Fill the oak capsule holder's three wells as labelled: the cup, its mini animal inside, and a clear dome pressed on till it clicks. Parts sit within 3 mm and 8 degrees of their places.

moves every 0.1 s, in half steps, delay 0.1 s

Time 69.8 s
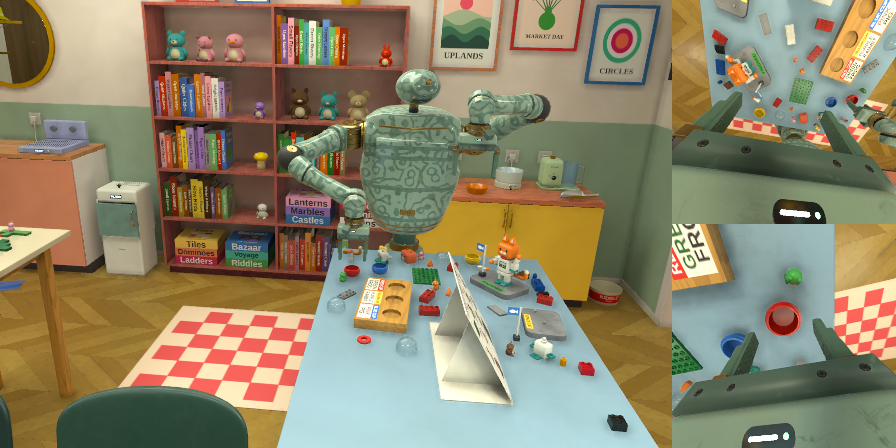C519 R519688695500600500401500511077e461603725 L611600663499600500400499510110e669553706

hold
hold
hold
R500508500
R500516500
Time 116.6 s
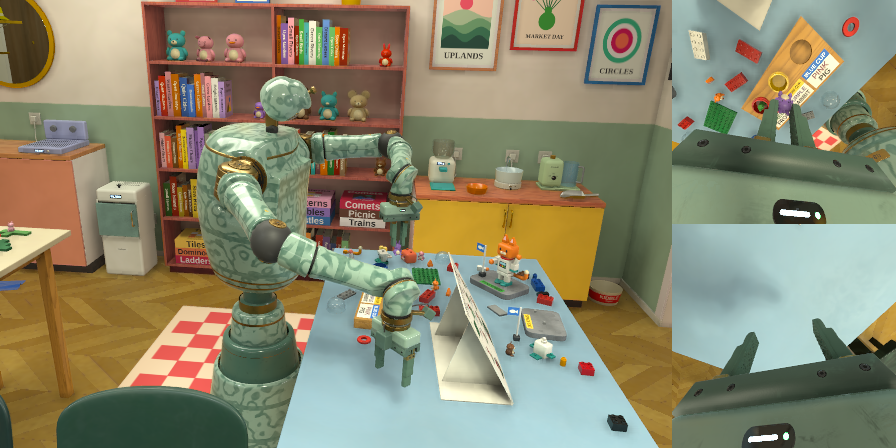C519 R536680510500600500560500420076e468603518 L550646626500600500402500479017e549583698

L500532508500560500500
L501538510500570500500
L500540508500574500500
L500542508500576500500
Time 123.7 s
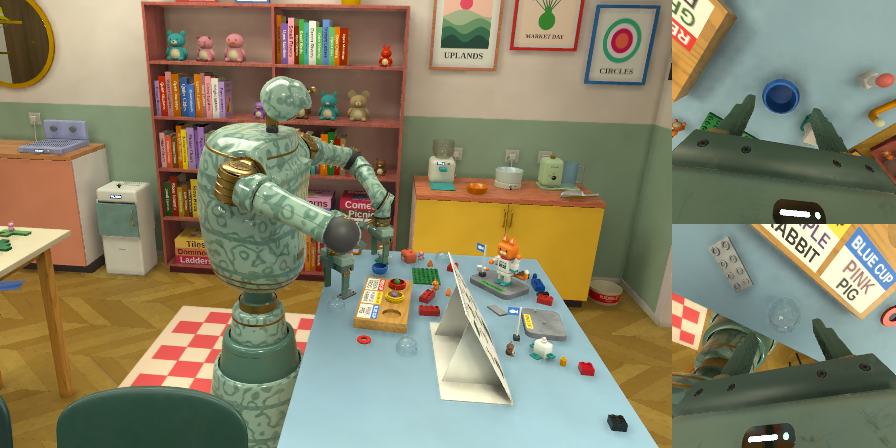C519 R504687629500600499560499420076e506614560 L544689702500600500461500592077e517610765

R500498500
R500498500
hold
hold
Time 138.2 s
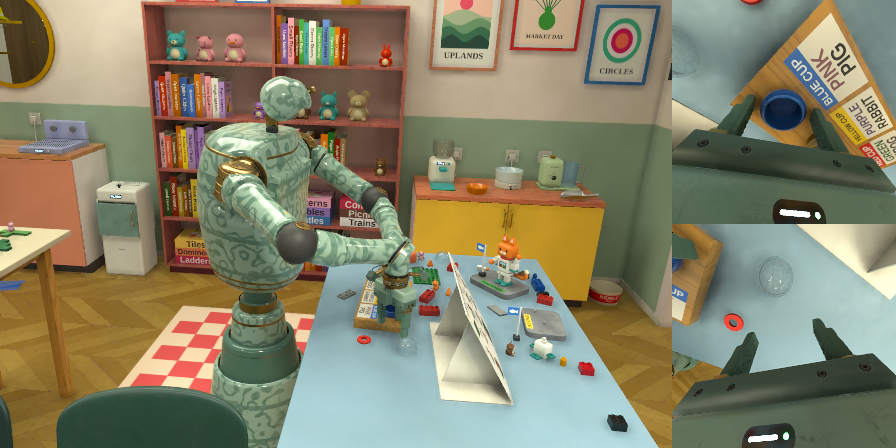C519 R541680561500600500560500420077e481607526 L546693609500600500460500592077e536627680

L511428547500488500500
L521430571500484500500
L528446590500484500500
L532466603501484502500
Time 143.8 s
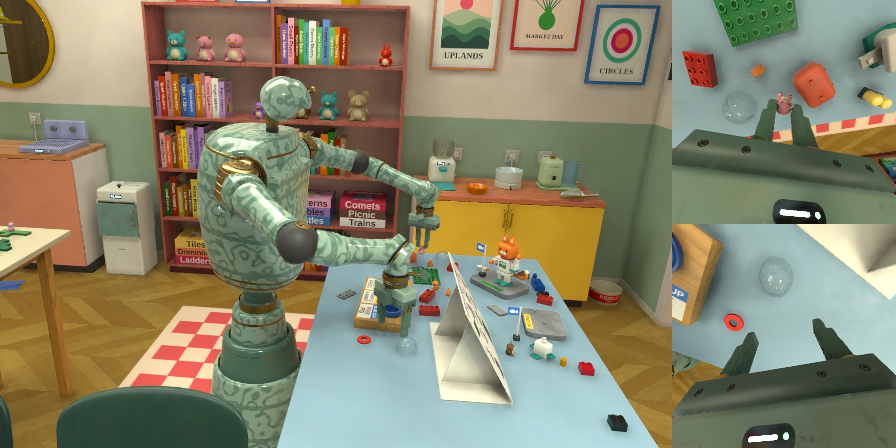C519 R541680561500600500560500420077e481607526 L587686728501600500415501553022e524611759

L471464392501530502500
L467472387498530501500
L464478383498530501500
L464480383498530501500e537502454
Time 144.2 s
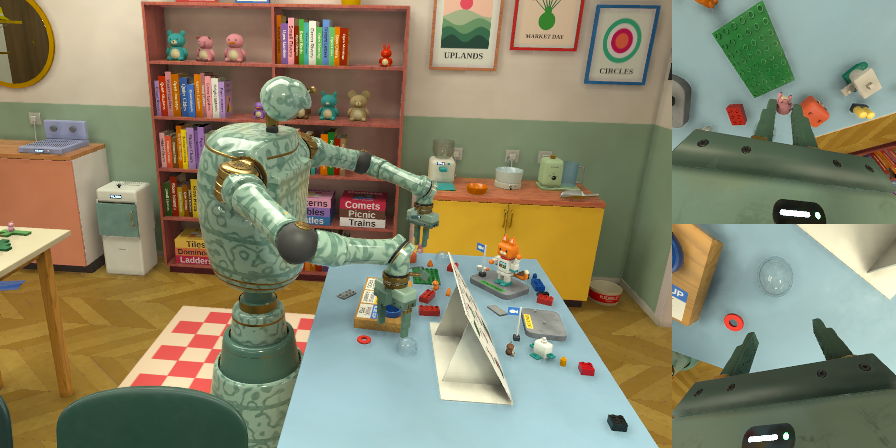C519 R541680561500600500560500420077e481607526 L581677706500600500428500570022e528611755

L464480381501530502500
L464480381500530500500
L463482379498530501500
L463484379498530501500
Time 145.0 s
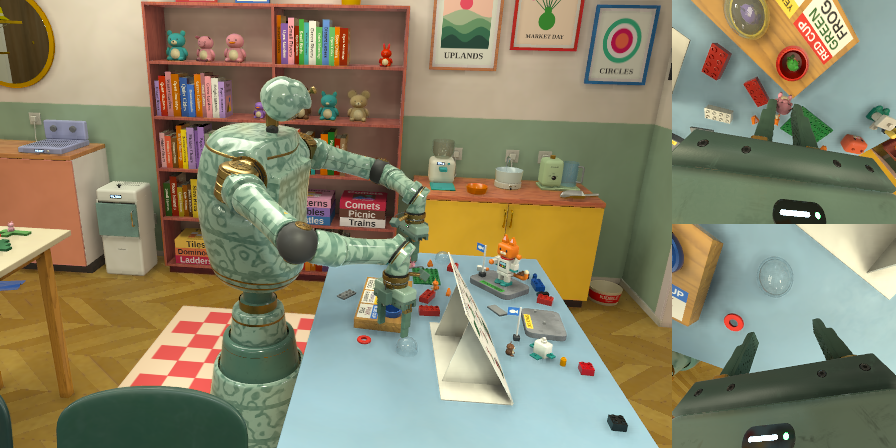C519 R541680561500600500560500420077e481607526 L565670655500600501465499594022e544613724

L463492386498530501500
L461496386498530501500
L459508393499530498500
L459522401499530498500
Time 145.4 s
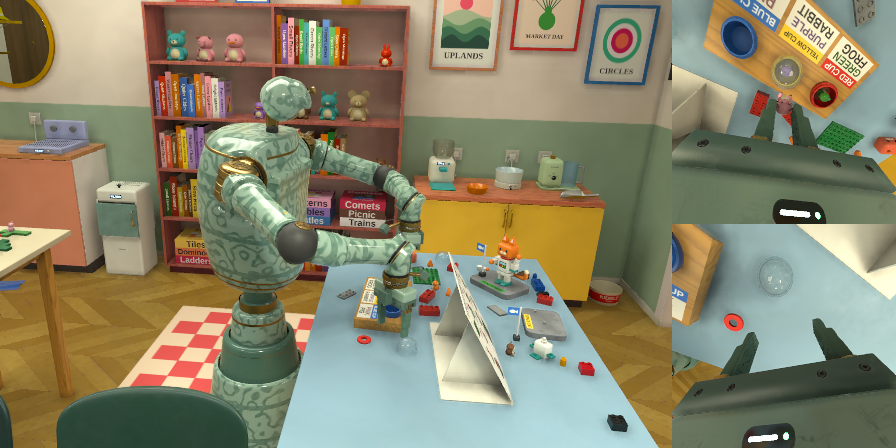C519 R541680561500600500560500420077e481607526 L556668628499600500490499600022e545614697

L460538418498528501500
L463548436498524501500
L473540458498516499500
L483528476498510499500
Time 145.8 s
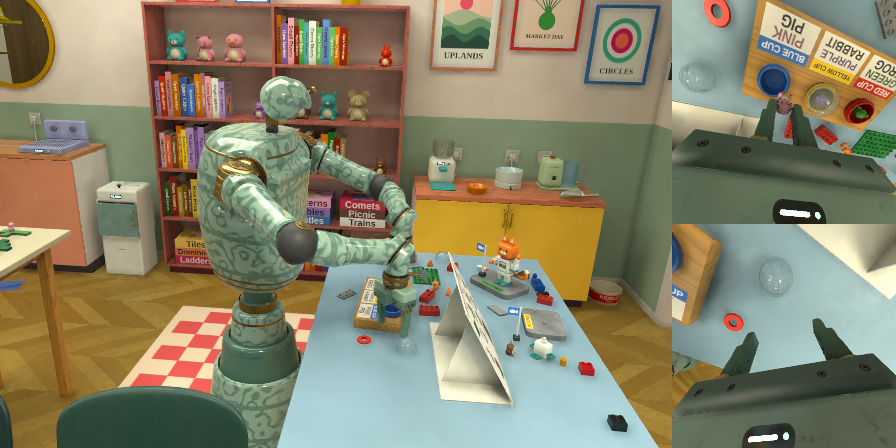C519 R541680561500600500560500420077e481607526 L549676612499600501508499600022e541619684

L491514490
L497504497500502500500
hold
hold
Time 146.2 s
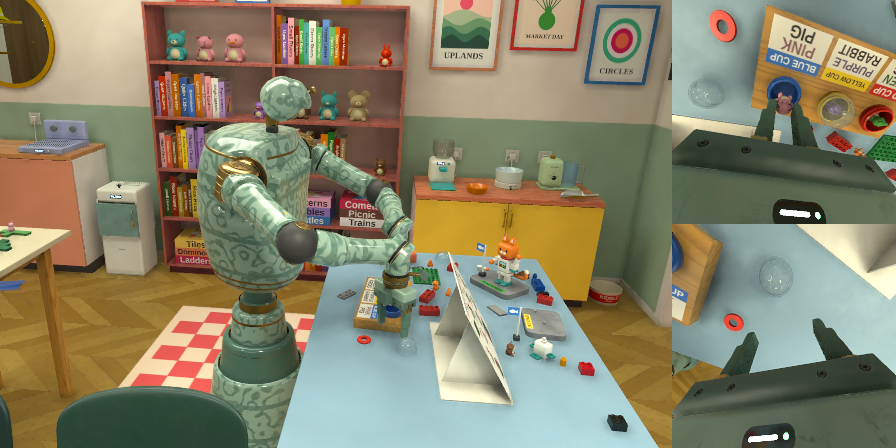C519 R541680561500600500560500420077e481607526 L546679609500600500513500599022e539621681

hold
L501504502
L501512502
L498520501500498500500
L496526501
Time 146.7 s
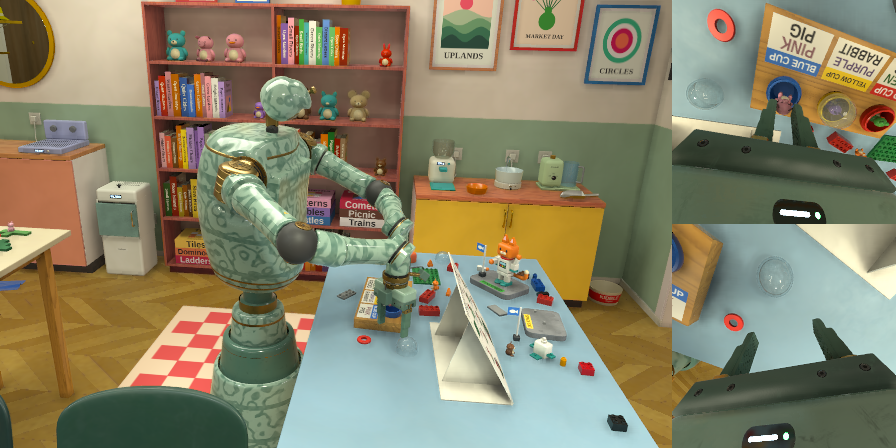C519 R541680561500600500560500420077e481607526 L546681609500600500513500599022e539622681

L498528501
L498526501
L498522501
L498516501
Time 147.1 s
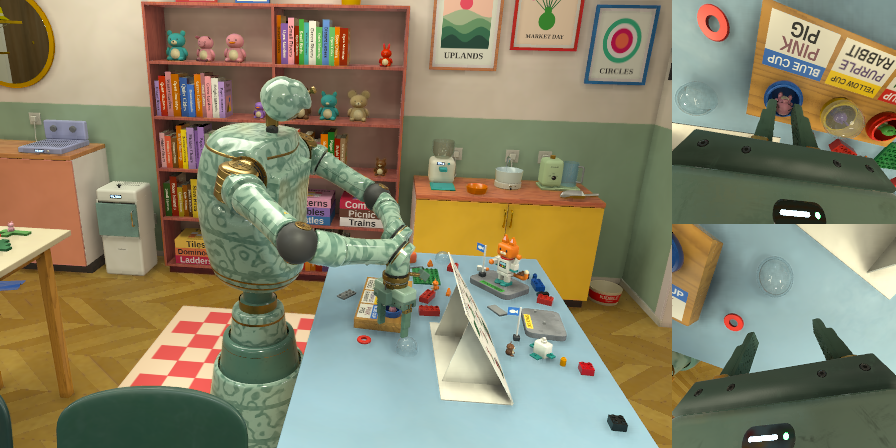C519 R541680561500600500560500420077e481607526 L546686609500600500512500599022e537625681

L498510501
L498506501
L500504500
L500502500500498500510
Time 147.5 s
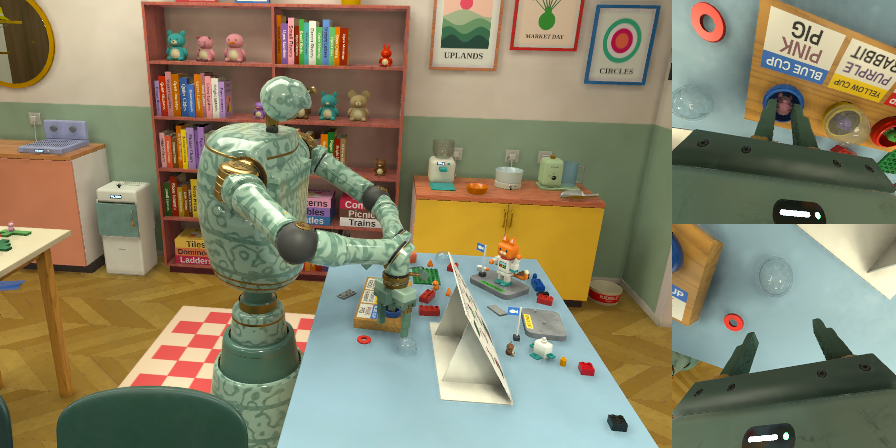C519 R541680561500600500560500420077e481607526 L546689609500600500512500599022e536626680

L500502500500498500509
hold
hold
hold
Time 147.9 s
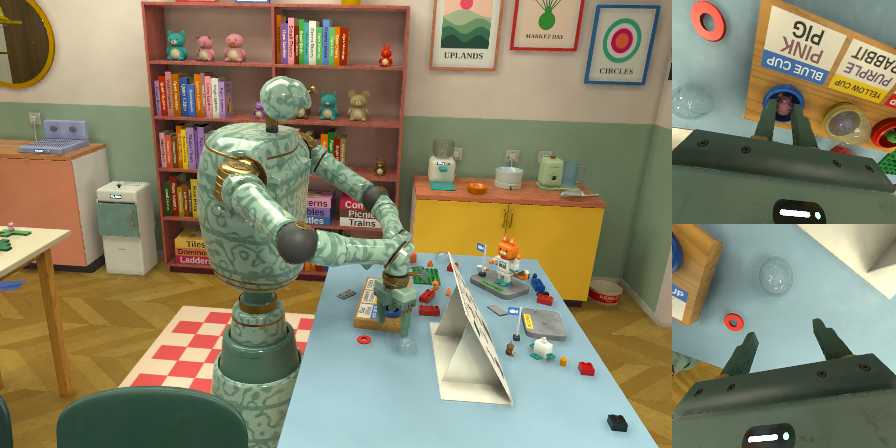C519 R541680561500600500560500420077e481607526 L546689609500600500511500599022e536626680

hold
hold
hold
R509506510 L501482504500498500500
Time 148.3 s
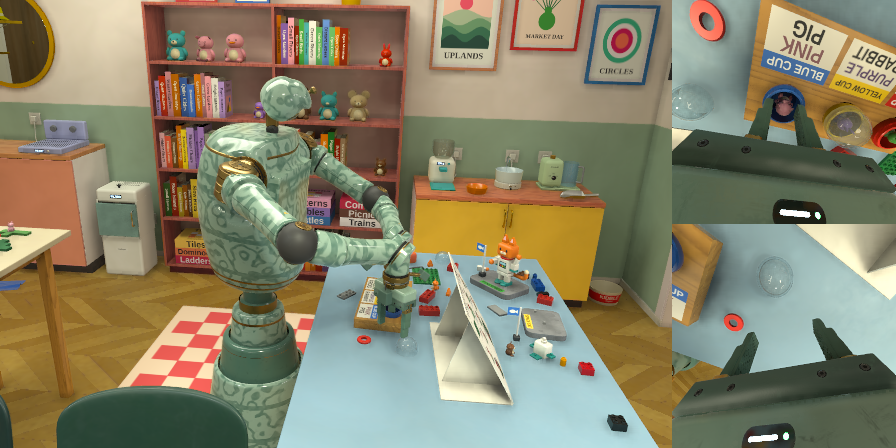C519 R541680561500600500560500420077e481607526 L546690609500600500511500599031e536627680

R523516522 L505466511500494500500
R540526536 L516456535500488500500
R548532544 L529452558500484500500
R540526538 L540456580500480500500
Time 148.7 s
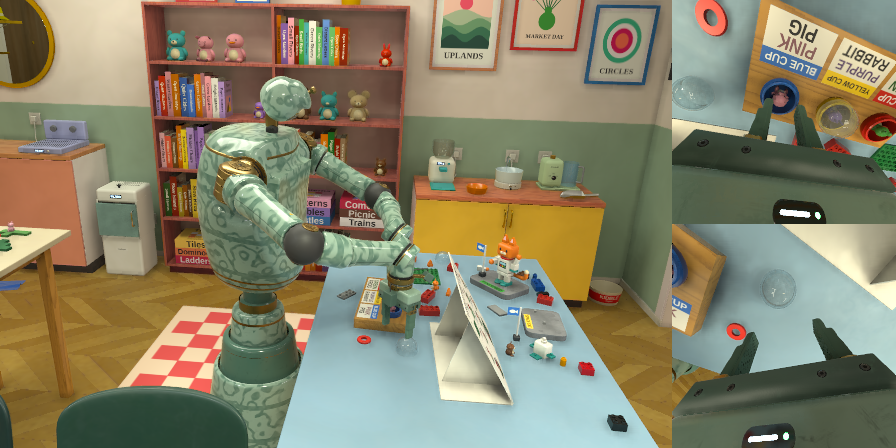C519 R546683565500600500560501420077e486609531 L548684612500600500506500600031e539624684

R524516526 L548466594500476500540
R510508512 L548480603500474500540
R503502503 L551488606501474502524
L552496610501474502500
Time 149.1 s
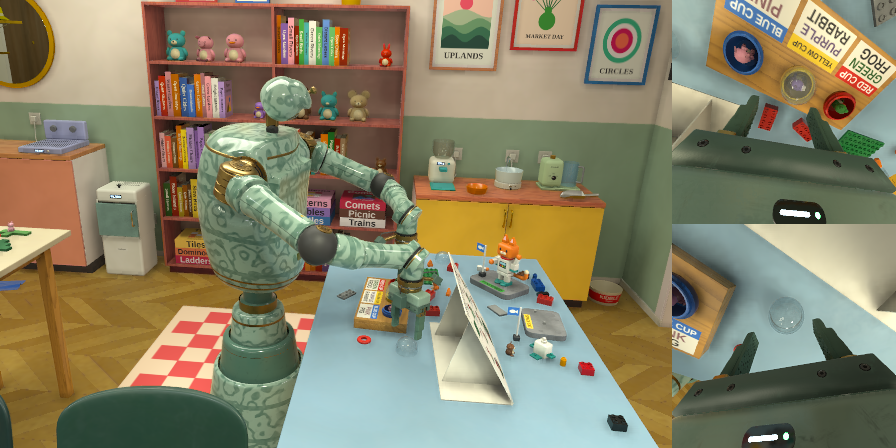C519 R552688571500600500560500420077e492612537 L557677631500600499490501599071e544619703

L554500609502474499500
L552504610502474499500
L552504610500476500500
L552506610500476500500
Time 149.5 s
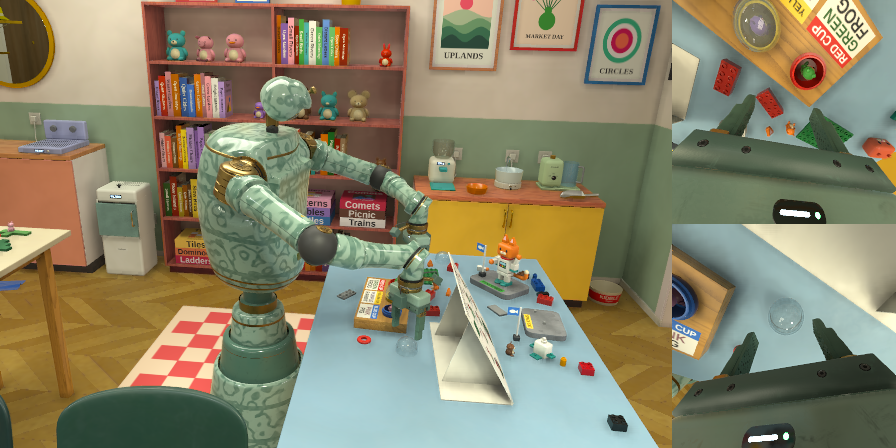C519 R552688571500600500560500420077e492612537 L569677654500600500471500596076e543617722

L553506612502474499500
L552506610502474499500
L552506610500476500500
L554508609500476500500
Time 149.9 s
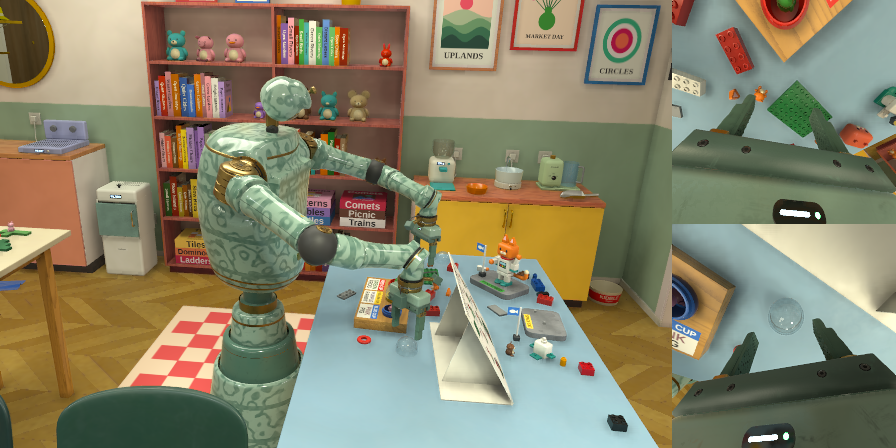C519 R552688571500600500560500420077e492612537 L581678678500600500453500588076e538615736

L552508610502474499500
L552508608502474499500
L552510608500474500500
L552514608500474500500
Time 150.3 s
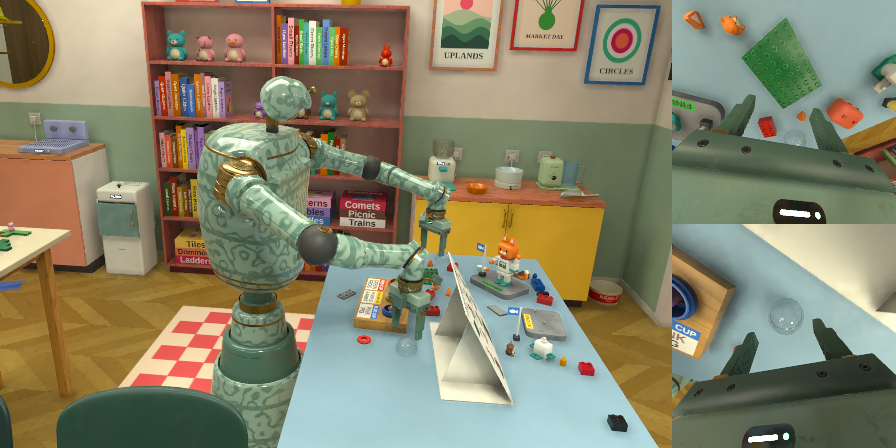C519 R552688571500600500560500420077e492612537 L593680701500600500438500578076e535614743

L551516604502476499500
L546524593502478499500
L539528578501480498500
L526526553501486498500
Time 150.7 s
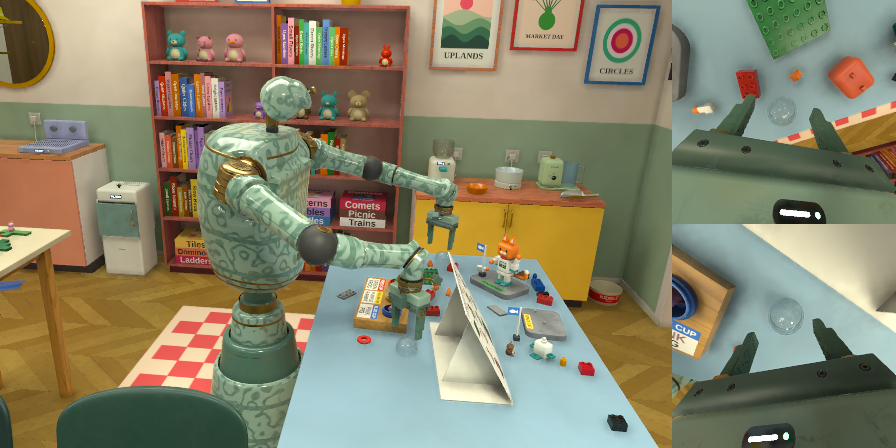C519 R552688571500600500560500420077e492612537 L605685725499600499423500564076e536615740

L515518531501492498500
L508508512
hold
hold
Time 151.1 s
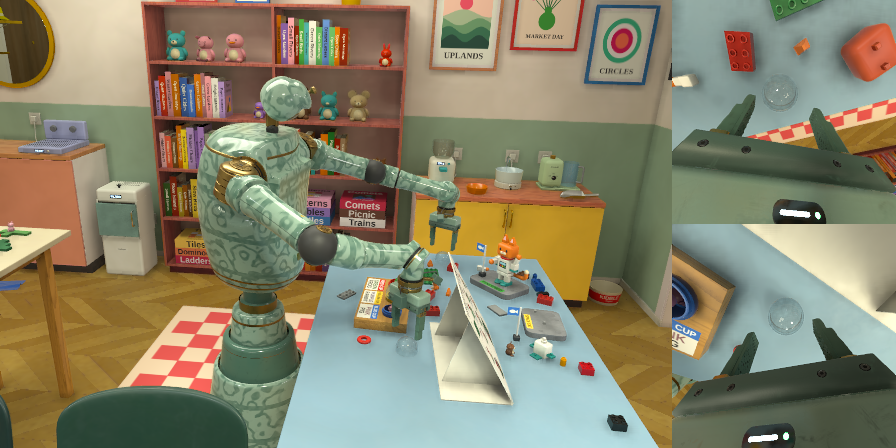C519 R552688571500600500560500420077e492612537 L608688731500600499420500560076e538616737

hold
R500506500
R500516500
R502528499
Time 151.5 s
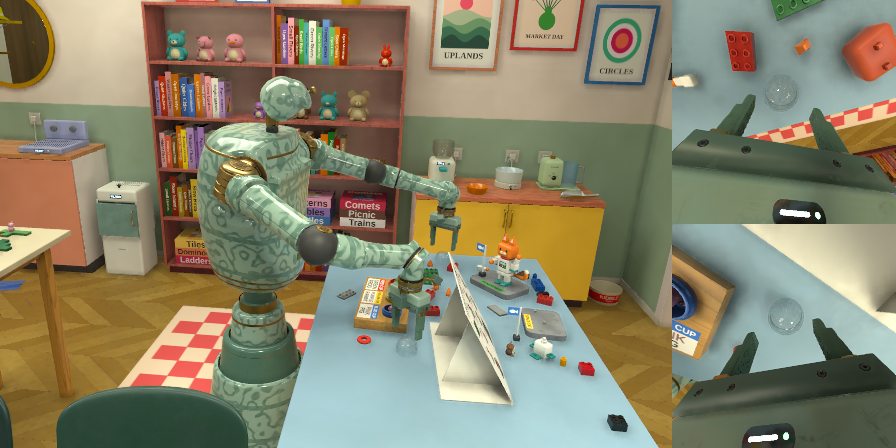C519 R553688571500600500560500420077e492613538 L608688731500600500420500560076e538616737

R504534499
R502536499
R502532499
R500528500
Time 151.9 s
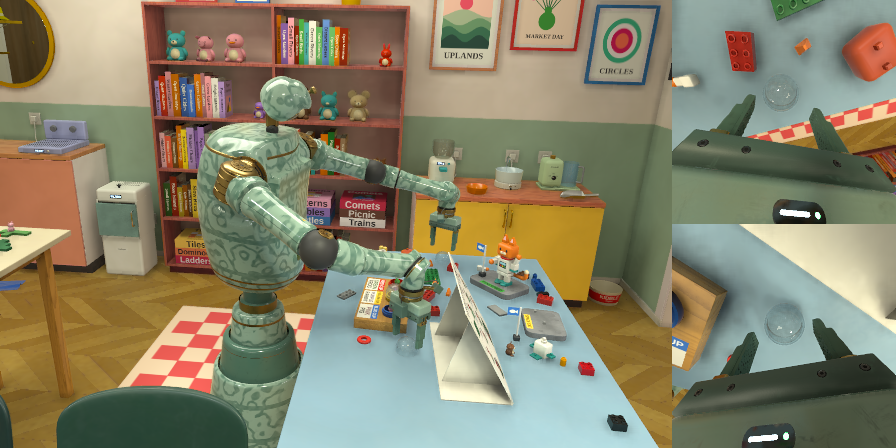C519 R553695571500600500560500420077e492617540 L608688731500600500420500560076e538616737

R500522500
R499516498
R500508500
R500502500
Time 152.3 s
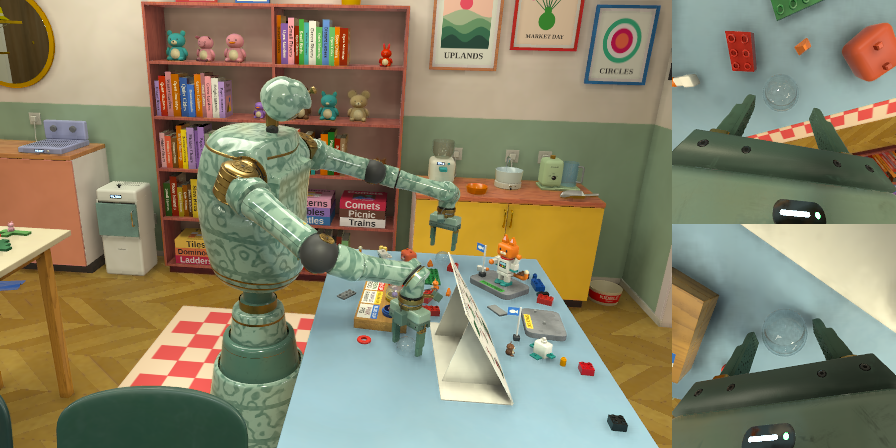C519 R554701571500600500560500420077e493620542 L608688731500600500420500560076e538616737

hold
R498500501498500501476
hold
R500498500500500500500
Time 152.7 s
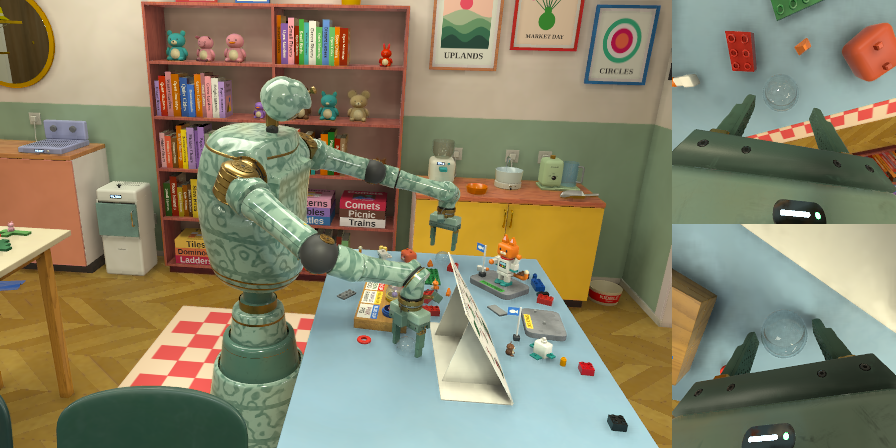C519 R554701571500600500560500420061e493620542 L608688731500600500420500560076e538616737

hold
hold
R498500501500500500494
hold
hold
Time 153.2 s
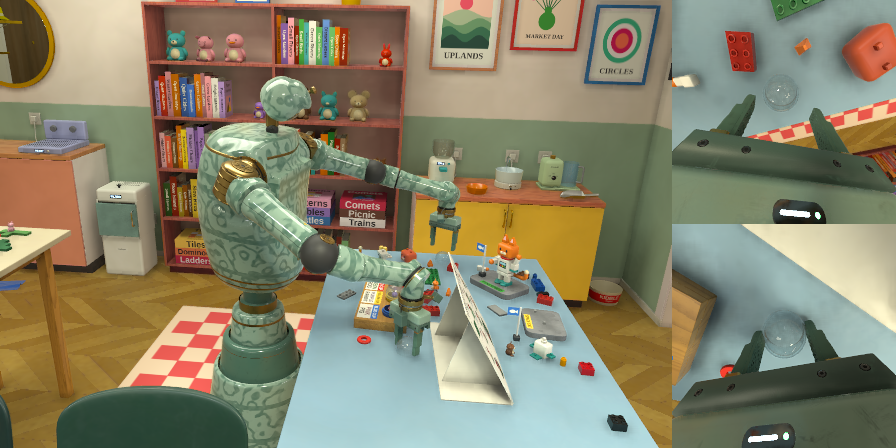C519 R554701571500600500560500420056e493620542 L608688731500600500420500560076e538616737

R499486502
R498472509
R496452522
R493438541
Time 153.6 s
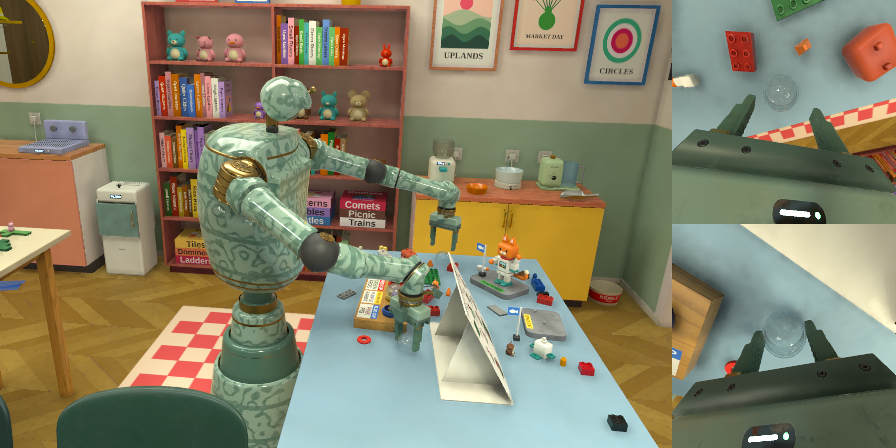C519 R553697572500600500560500420056e493618542 L608688731500600500420500560076e538616737

R489434562500500500500
R483440580
R481456593
R481472601
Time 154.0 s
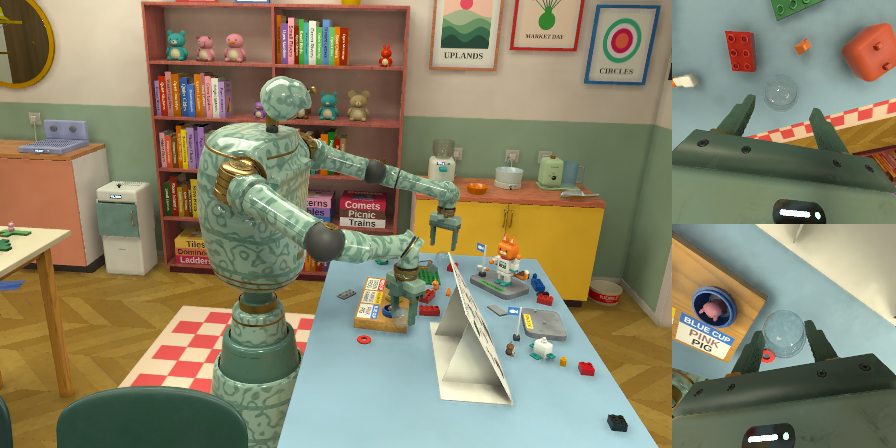C519 R550683589500600500560500420056e497611543 L608688731500600500420500560076e538616737

R482486597
R483494586
R487498562
R492500538
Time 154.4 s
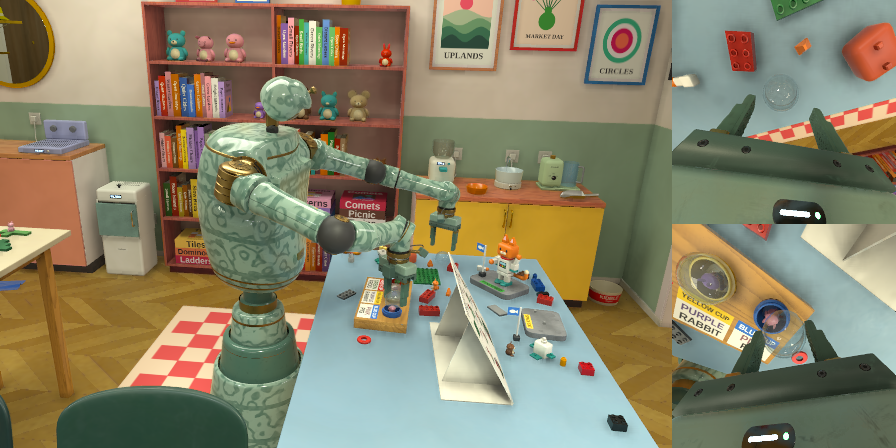C519 R547682607500600499560500420056e503611552 L608688731500600500420500560076e538616737

R497500518
R497500505
hold
hold
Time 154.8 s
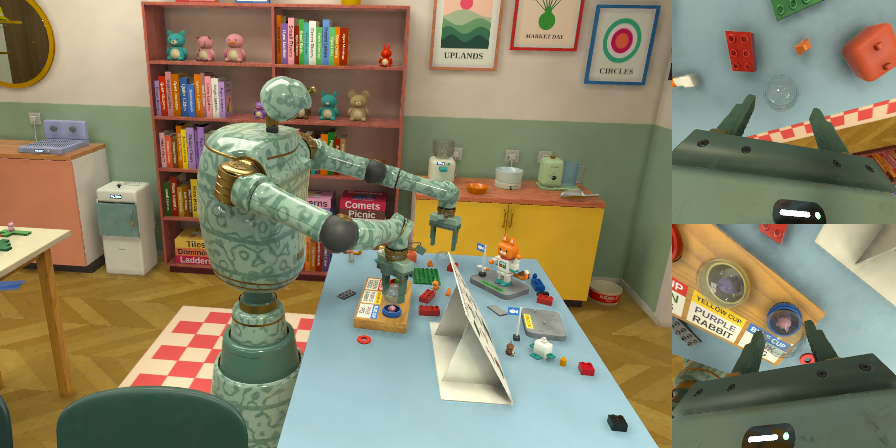C519 R547682609500600500560500420056e504611554 L608688731500600500420500560076e538616737

hold
R498506501
R498512501
R498520499
R498524499
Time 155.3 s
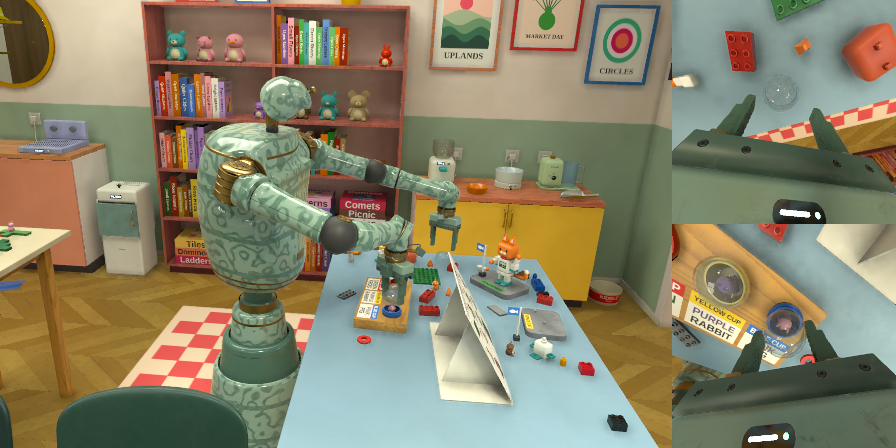C519 R547684609499600500560500420056e504612554 L608688731500600500420500560076e538616737

R500522500
R500516500
R498512501
R498508499
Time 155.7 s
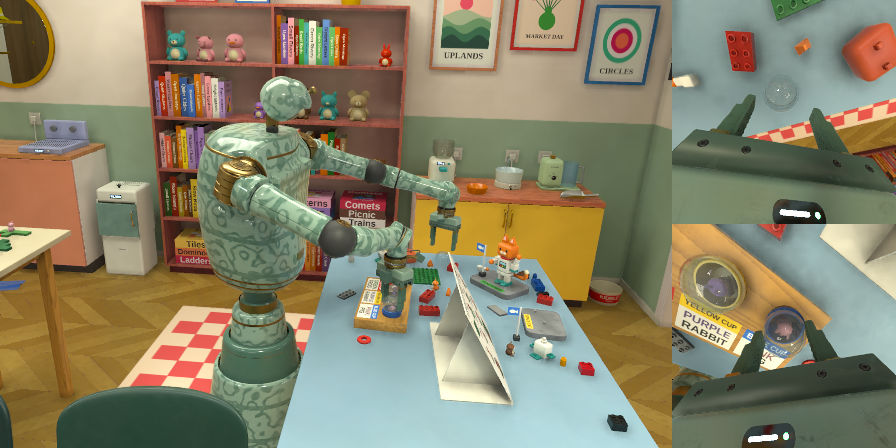C519 R547688609499600500560500420056e503615555 L608688731500600500420500560076e538616737

R499506498
R500508500
R500508500
R498508501
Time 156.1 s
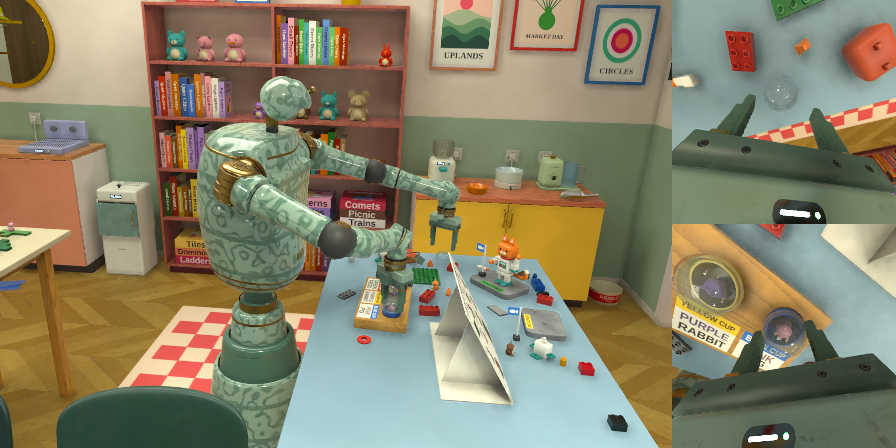C519 R547690609500600500560500420058e503616555 L608688731500600500420500560076e538616737

R498506501
R498504501499500498504
hold
hold
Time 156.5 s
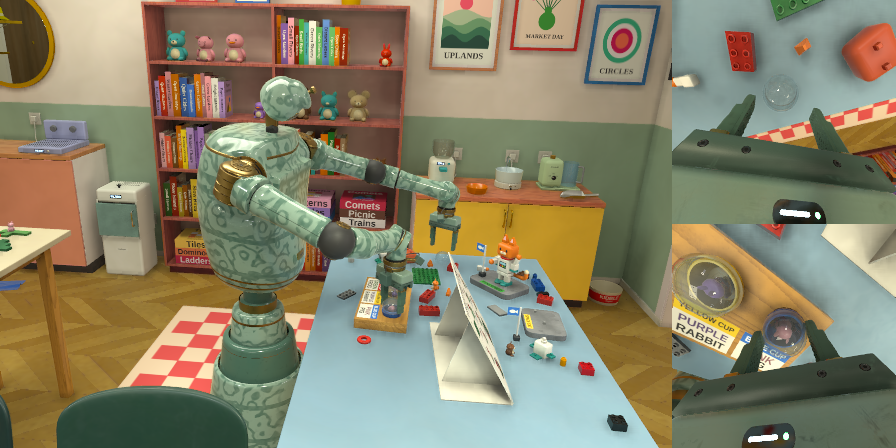C519 R547690609500600499560499420058e503616555 L608688731500600500420500560076e538616737

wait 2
R499506498501500502490
R499510498
R498514499500500500500
R498516501
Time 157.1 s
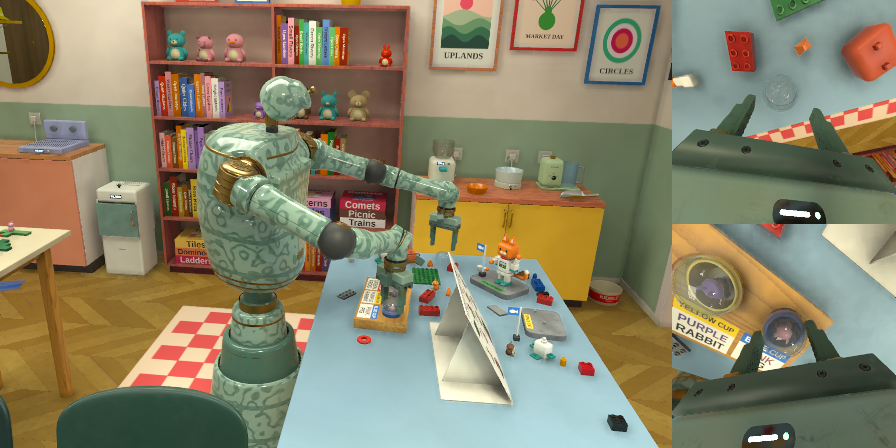C519 R547690609500600500560500420059e503616555 L608688731500600500420500560076e538616737

R498520501
R498524499
hold
R498524499
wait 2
R498516499
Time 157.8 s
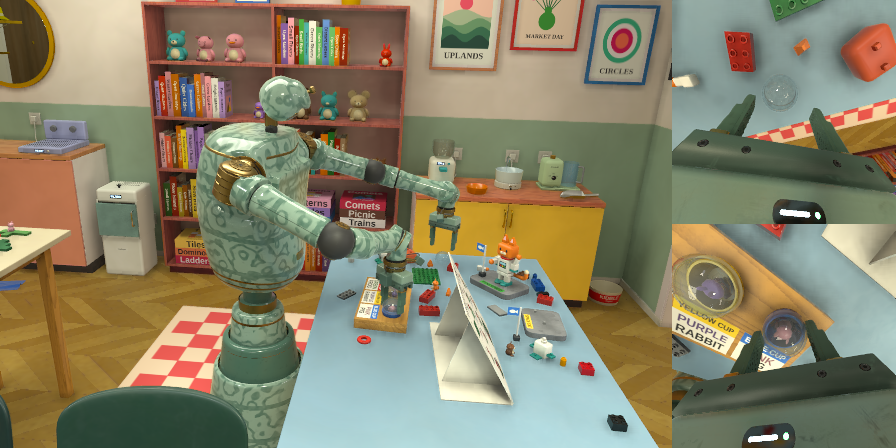C519 R547691609500600500560499420059e503616556 L608688731500600500420500560076e538616737

R498510499
R498506499
R498502499500500500518
hold
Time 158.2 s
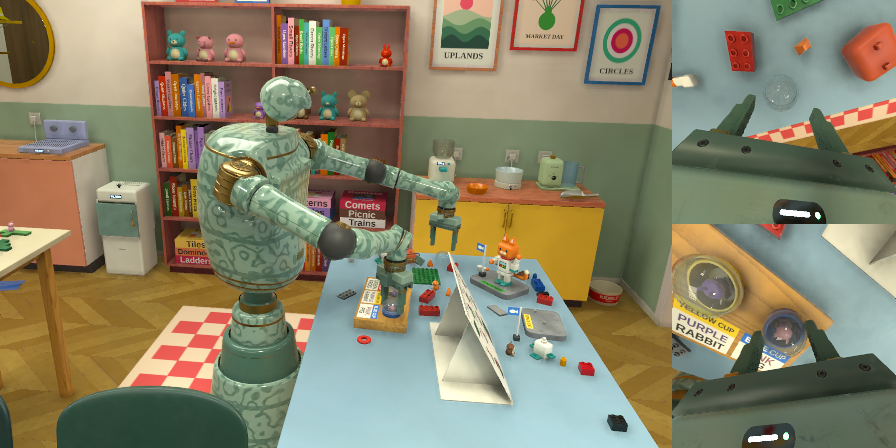C519 R547691609500600500561500420068e503616555 L608688731500600500420500560076e538616737

hold
hold
hold
hold
L500508500
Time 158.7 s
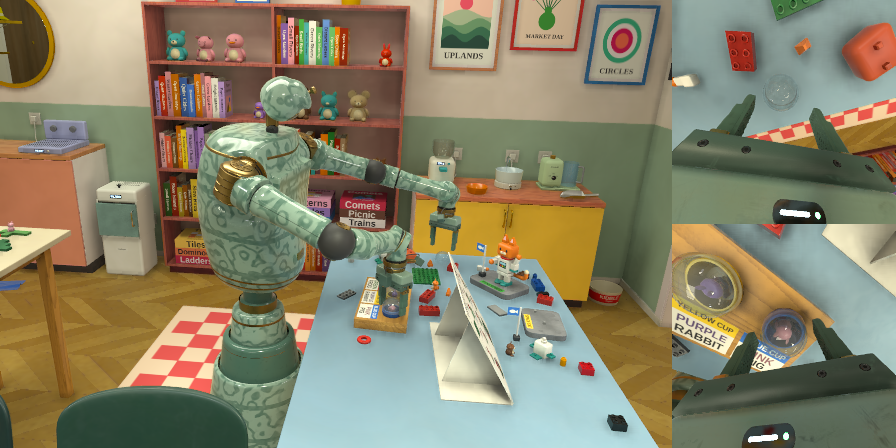C519 R547691609500600500560500420077e503617555 L608688731500600500420500560076e538616737

L501516498502500499500
L503526495503500497500
L503534495505498496500
L503536495505500496500
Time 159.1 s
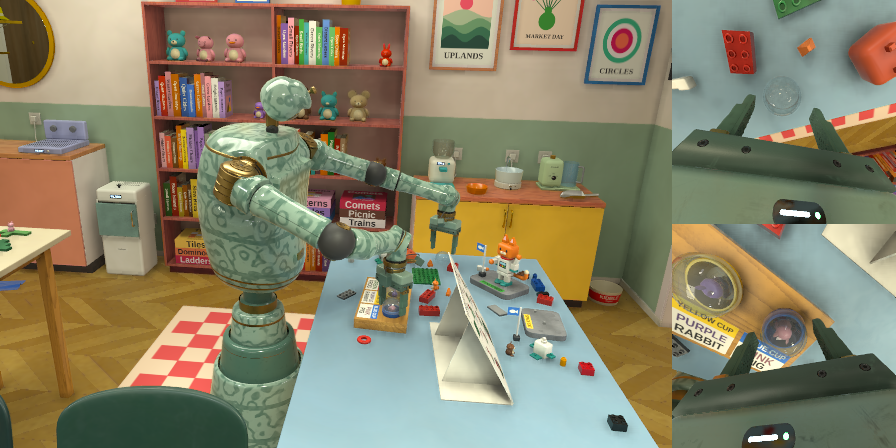C519 R547691609500600500560500420077e503616555 L609692731501600501420500560076e538617735

L501532496505500496500
L499528498
L500522500
L500514500
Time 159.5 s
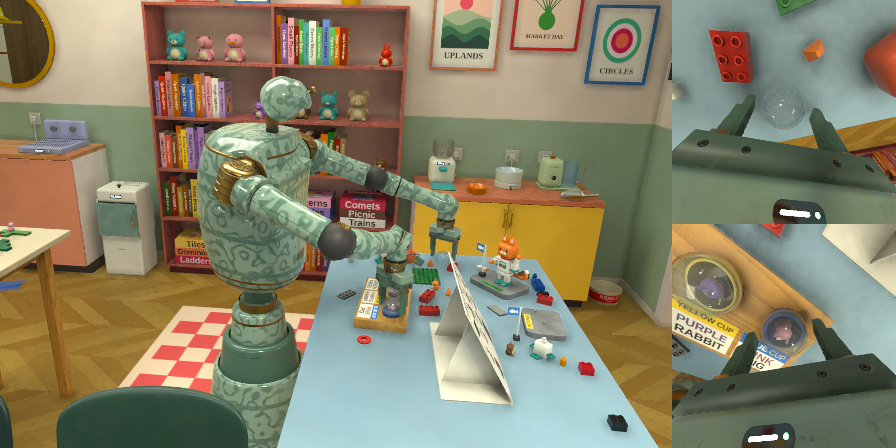C519 R547691609500600500560500420077e503616555 L609699730503600504420500559076e539620731

L500508500
hold
hold
hold
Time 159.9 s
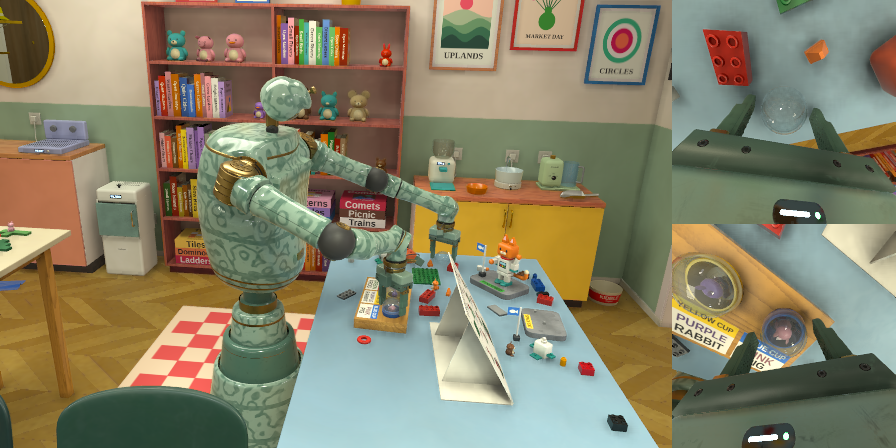C519 R547691609500600500560500420077e503616555 L609701730503600504420500559076e539621728

L500500500500500500476
hold
hold
hold
hold
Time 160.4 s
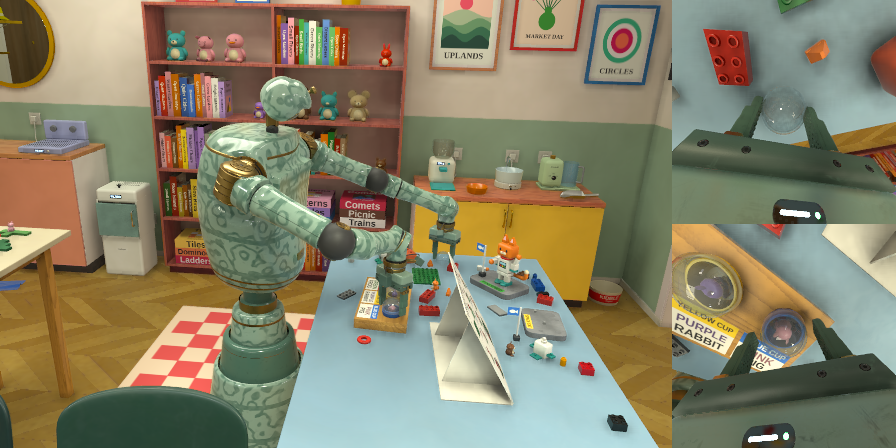C519 R547691609500600500560500420077e503617555 L609701730503600504420500559057e539621727

hold
R498484499 L496484499500498500494
R492470494 L494468495500492500500
R477458479 L485450484500486500500
R459452466 L474436466500480500500
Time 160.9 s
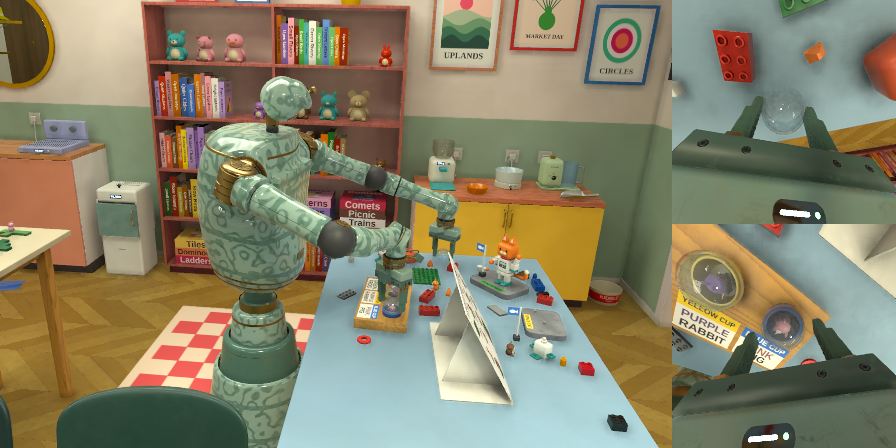C519 R545687608500600500561500420077e503615554 L609697729503600505417500556056e538620732

R442464452 L458432450500476500500e478472562
R436480445 L448440434498472501500e483470551
R447492455e464484448 L440456422498472501500
R466496470 L435472413499472502500
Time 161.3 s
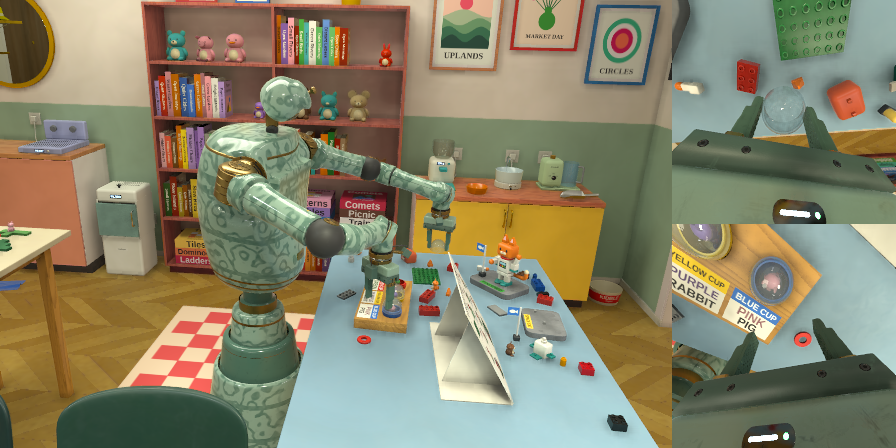C519 R534680598500600500560500420077e496609541 L599684718503600505408501540056e534615745

R483500486 L434486409499470502500
L433494405500470500500
R498500501 L432498403500472500500
L430500402498472501500
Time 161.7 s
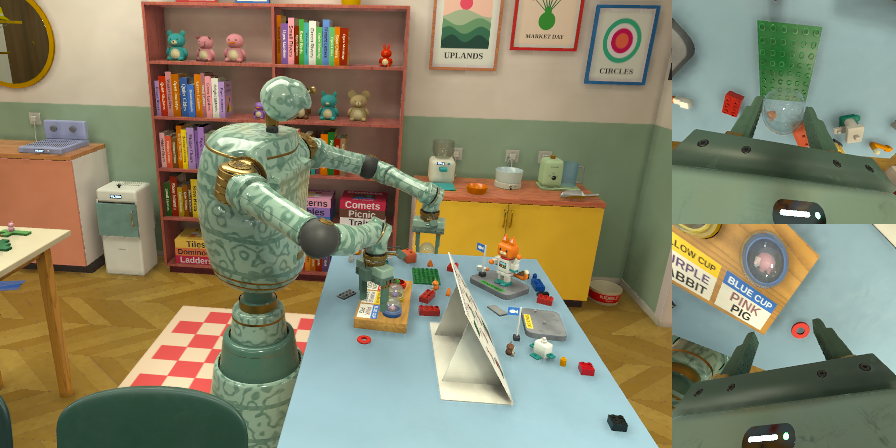C519 R531680596500600500560500420077e493608537 L585681698502600506402501520056e533613746

L429502400499470502500
L429502400499470502500
L430502402500472500500
L431502403500472500500
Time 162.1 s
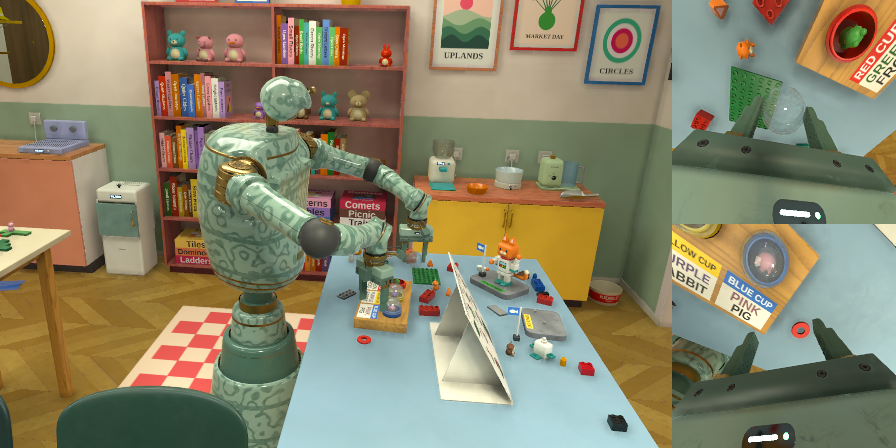C519 R530680596500600500560500420077e493608537 L570681677500600505400500498056e537615739

L435502411498474501500
L444502422498476501500
L461500445500482500500
L476500467500490500500
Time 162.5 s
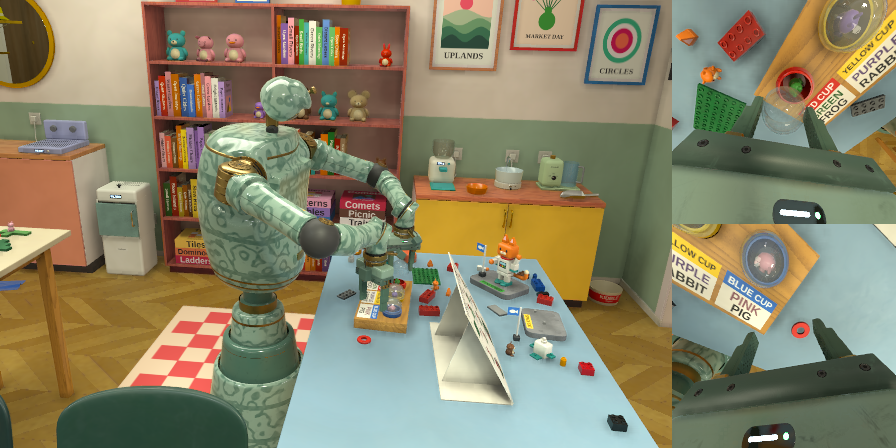C519 R530680596500600500560500420077e493608537 L556682658499600505402500479056e542617726

L487500485
hold
hold
hold
hold
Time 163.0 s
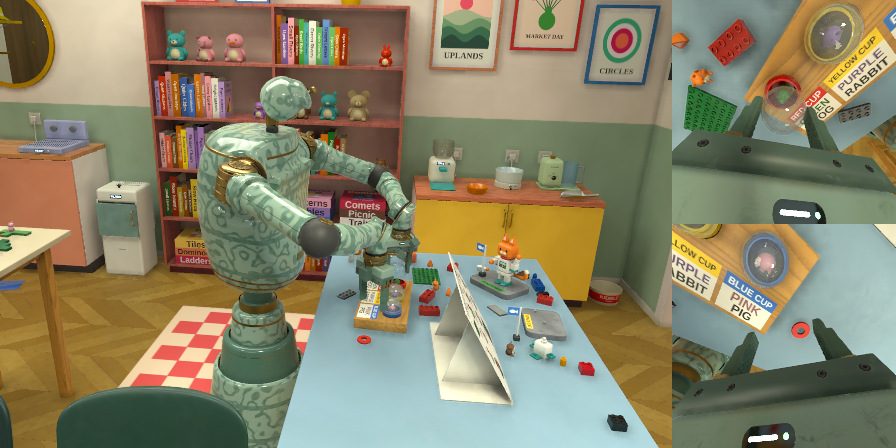C519 R530680596500600500560500420077e493608537 L555682656499600505403500477059e542618724

L502506499
L503512497
L501518498
L501522498
L500520500
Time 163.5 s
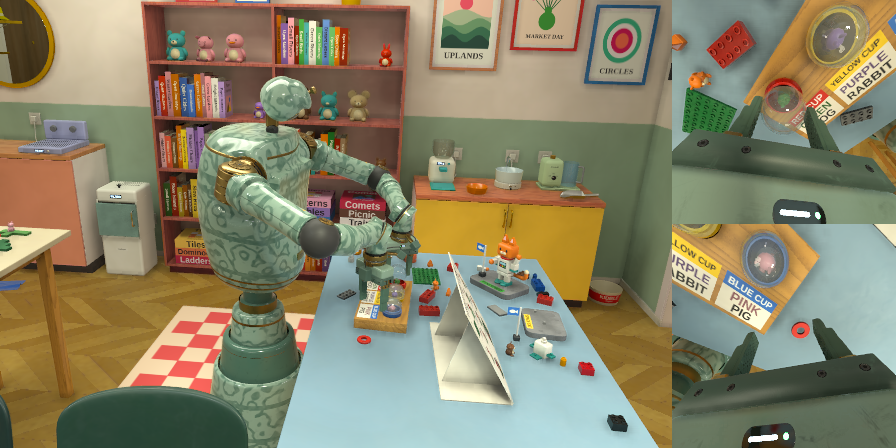C519 R530680596500600500560500420077e493608537 L555685656499600505403500477059e542619723

L500516500
L498512501
L498508501
L500506500
